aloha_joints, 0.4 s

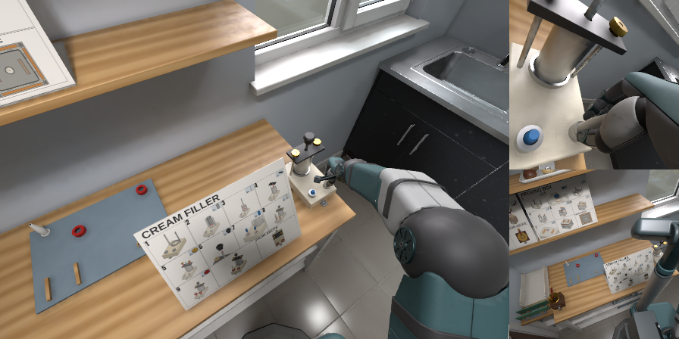R joints -62 50 87 6 0, 359 597 81, 0 0 -100, 47 88 0, 12, tips 16 31 124, 22 59 125, 3 57 125. Torso joints 706. Base. Head 72 54. Camera -37 242 787, 18 55 -81, 95 -31 0
[-1.084, 0.866, 1.517, 0.112, 0.002, 0.13, 0.016, 0.031, 0.124, 0.022, 0.059, 0.125, 0.003, 0.057, 0.125, 0.706, 0.000, 0.000, 0.000, 1.250, 0.948]

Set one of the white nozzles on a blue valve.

[-1.084, 0.867, 1.517, 0.112, 0.002, 0.26, 0.016, 0.022, 0.124, 0.022, 0.068, 0.125, 0.003, 0.066, 0.125, 0.706, 0.000, 0.000, 0.000, 1.248, 0.948]
